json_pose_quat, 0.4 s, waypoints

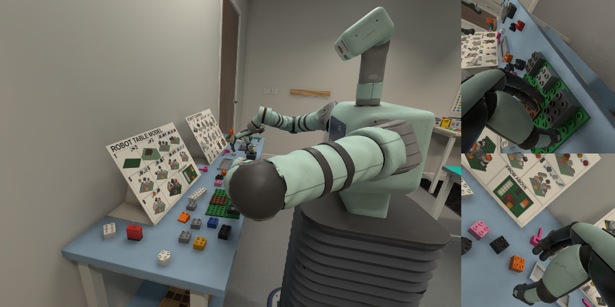R 445 -252 154, 0 -1 -100, 100 0 0, 46, tips 13 11 105, 18 69 106, 3 70 105. L 406 53 54, 23 2 -97, -14 99 -1, 39, tips 12 -13 105, 18 -64 106, 3 -65 105. Base. Camera 291 714 483, 19 -92 -33, -97 -22 5
{"right": {"position": [0.445, -0.252, 0.154], "rotation": [0.003, 0.708, 0.706, -0.003], "gripper": 0.046, "thumb": [0.013, 0.011, 0.105], "index": [0.018, 0.069, 0.106], "middle": [0.003, 0.070, 0.105]}, "left": {"position": [0.406, 0.053, 0.054], "rotation": [0.116, -0.072, 0.991, 0.003], "gripper": 0.039, "thumb": [0.012, -0.013, 0.105], "index": [0.018, -0.064, 0.106], "middle": [0.003, -0.065, 0.105]}, "base": [0.000, 0.000, 0.000]}

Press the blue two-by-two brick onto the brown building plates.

{"right": {"position": [0.449, -0.154, 0.132], "rotation": [0.002, 0.707, 0.707, -0.001], "gripper": 0.039, "thumb": [0.013, 0.015, 0.105], "index": [0.018, 0.063, 0.105], "middle": [0.003, 0.066, 0.105]}, "left": {"position": [0.416, 0.140, 0.079], "rotation": [0.085, -0.204, 0.975, 0.012], "gripper": 0.046, "thumb": [0.013, -0.009, 0.104], "index": [0.018, -0.068, 0.105], "middle": [0.003, -0.069, 0.105]}}
